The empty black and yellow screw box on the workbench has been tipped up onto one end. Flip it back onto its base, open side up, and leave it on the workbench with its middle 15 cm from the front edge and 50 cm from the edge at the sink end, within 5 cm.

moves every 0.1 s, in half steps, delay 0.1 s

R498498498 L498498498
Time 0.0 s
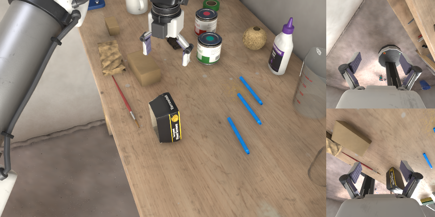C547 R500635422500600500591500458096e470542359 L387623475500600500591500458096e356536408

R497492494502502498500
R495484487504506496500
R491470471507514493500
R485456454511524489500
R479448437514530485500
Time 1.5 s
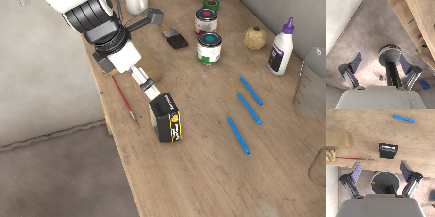C547 R487621384538591517548497412096e442508334 L387623474500600500591500458096e356537408

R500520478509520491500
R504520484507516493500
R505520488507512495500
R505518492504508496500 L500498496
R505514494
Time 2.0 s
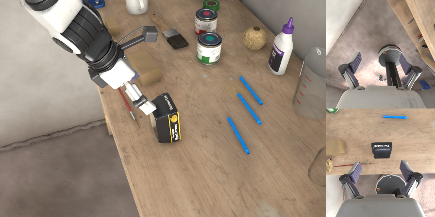C547 R487626380546587517535500406096e436511339 L387623475500600500591500458096e356537408

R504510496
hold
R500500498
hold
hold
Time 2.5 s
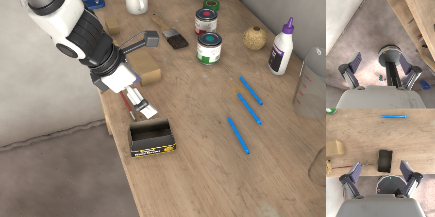C547 R488628380547587517534500406096e437512340 L387623474500600500591500458096e356537408

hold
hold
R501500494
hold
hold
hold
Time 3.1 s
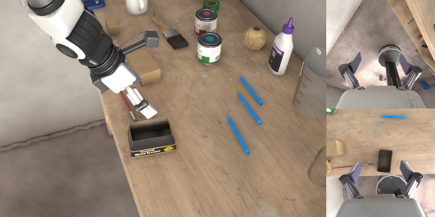C547 R488628380547587517534500406096e438512340 L387623474500600500591500458096e356537408

R501510494500502502500
R501526492499504506500
R503548490497510514500
R503566488494514521500
R504578484491516527500
R504580484493516529500
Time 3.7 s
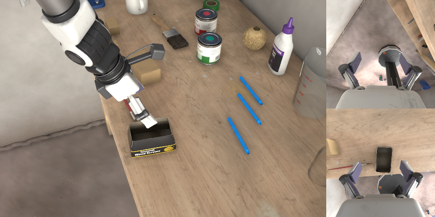C547 R488636378540591512528500404096e446515344 L387623474500600500591500458096e356537408

R505578487495512524500
R505574488497506514500
R505562490
R503548494500502500500
R500530498
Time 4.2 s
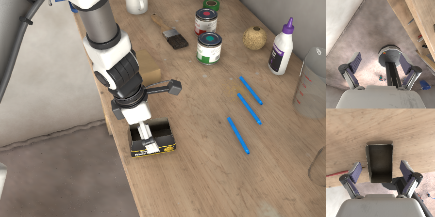C547 R490655376525597505520500402096e465528351 L387623474500600500591500458096e356536408

R500520498
R500508496
hold
hold
R498500496500500500473
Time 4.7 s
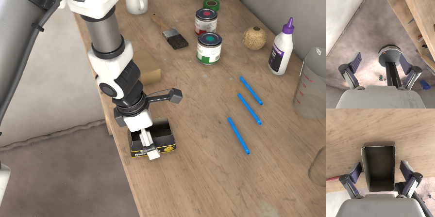C547 R490660376526596505519500402096e467532353 L387623474500600500591500458096e356536408

hold
hold
hold
hold
hold
R498500496500500500496
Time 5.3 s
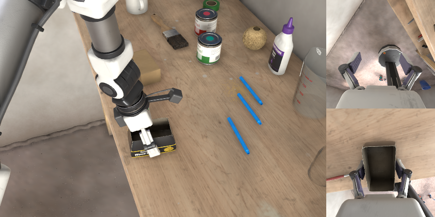C547 R490660376526597505519500402071e467532353 L387623474500600500591500458096e356537408

R498498496
R501490494
R505478490
R522462478
R542454462
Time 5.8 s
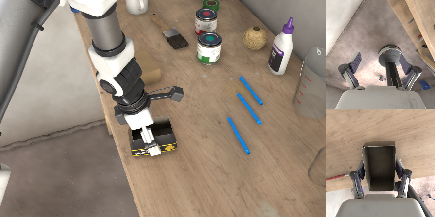C547 R491657375526597505519500402071e467530352 L387623475500600500591500458096e356537408

R560464448
R571480441500500500500
R575498442
R570510443
R559516452
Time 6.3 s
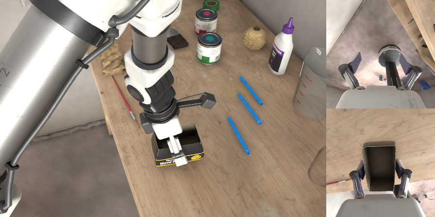C547 R507652363524597505520501402071e491526330 L387623474500600500591500458096e356537408

R544518462
R527518477
R513514487
R505506494500498498500
hold
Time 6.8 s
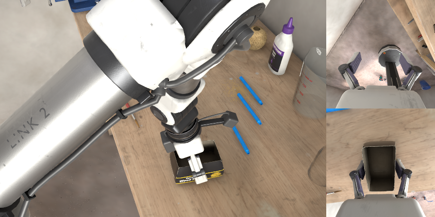C547 R516657356525597505520500402071e506534317 L387623474500600500591500458096e356537408

L496498498
hold
hold
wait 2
R494496499
R492496499
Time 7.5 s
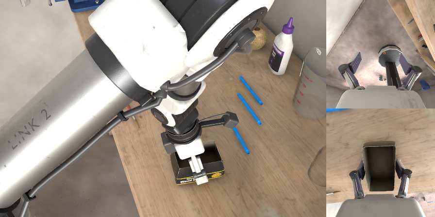C547 R516657356525597506520500402071e507535317 L387623474500600500591500458096e356537408

hold
R496496500
hold
hold
hold
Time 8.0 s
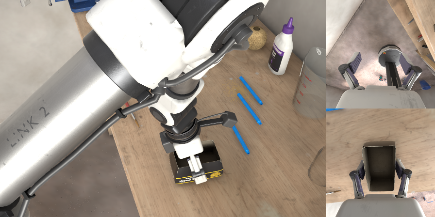C547 R516657357525597506520500402071e506534317 L387623474500600500591500458096e356537408

R496500498
R496504498
R496506498
R498506498
R498506498
R496504498
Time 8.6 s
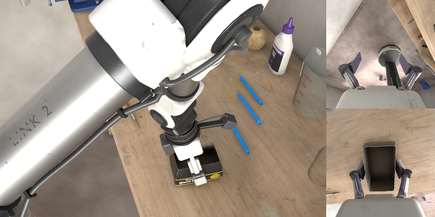C547 R516659357525597505520500402071e506535319 L387623474500600500591500458096e356537408

R496502498
R496502498
R496502498
R496496498
hold
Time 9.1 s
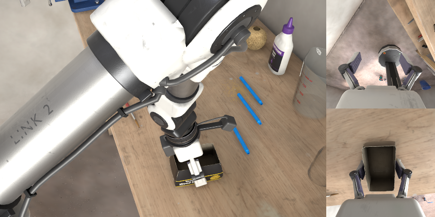C547 R516660357525597505520500402071e506536320 L387623474500600500591500458096e356536408

hold
hold
hold
hold
R498498500500500500525
hold
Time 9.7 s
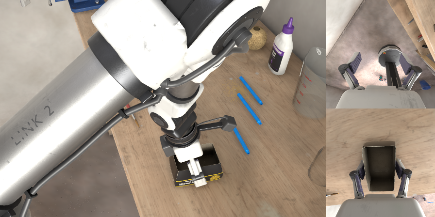C547 R516660356525597506520500402071e507536319 L387623474500600500591500458096e356537408

hold
hold
R496494498
R494484497
R492466497
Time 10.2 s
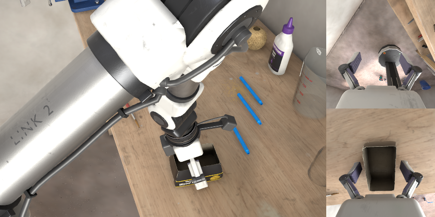C547 R516659357525597505520500402096e506536319 L387623474500600500591500458096e356537408

R488442495
R487426495500500502500
R485416494499500506500
R484416496497500510500
R486422497497502512500
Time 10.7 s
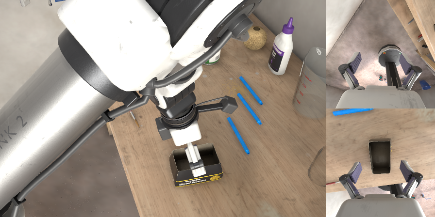C547 R513643356523597506521501402096e503527309 L387623474500600500591500458096e356537408

R490436499497500510500
R494454497497500506500
R496472498
R498488498
hold
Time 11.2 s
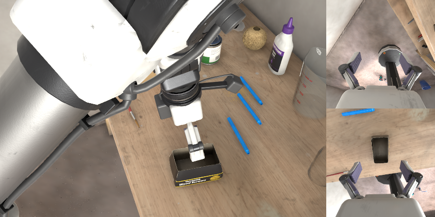C547 R512631356517598504520500402096e499520300 L387623474500600500591500458096e356537408

hold
hold
hold
hold
hold
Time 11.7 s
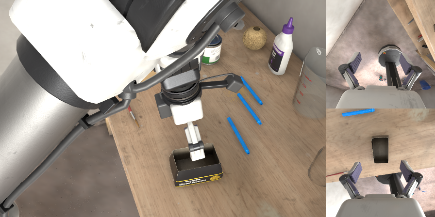C547 R512631356517598504520500402096e499519300 L387623474500600500591500458096e356537408

hold
hold
hold
hold
hold
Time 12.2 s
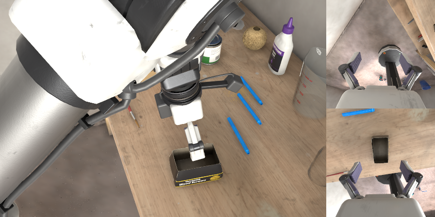C547 R512631356517598504520500402096e499519300 L387623474500600500591500458096e356537408

done
